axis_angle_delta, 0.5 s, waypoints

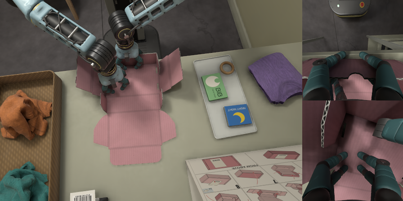R 539 -49 798, 1 0 -100, -23 97 0, 21, tips 19 -18 131, 19 19 131, -19 19 131, -19 -19 131. L 446 16 797, 1 0 -100, 4 100 0, 29, tips 18 23 131, 19 -23 130, -19 -23 131, -19 23 131. Base. Camera 865 67 1507, -33 2 -94, 12 99 -2

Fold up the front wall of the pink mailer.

right position: -0.3 0.0 -1.0; rotation: 0.54 0.77 -0.34 0.7; gripper: 2.6; thumb: 0.0 -0.2 0.1; index: 0.0 0.2 0.1; middle: 0.0 0.1 0.1; ring: 0.0 0.0 0.0
left position: 0.1 0.1 0.2; rotation: -0.09 0.99 0.04 1.2; gripper: 2.9; thumb: 0.1 0.0 0.0; index: 0.0 -0.1 0.0; middle: 0.0 0.0 0.0; ring: 0.0 0.0 0.1
base: 0.0 0.0 0.0
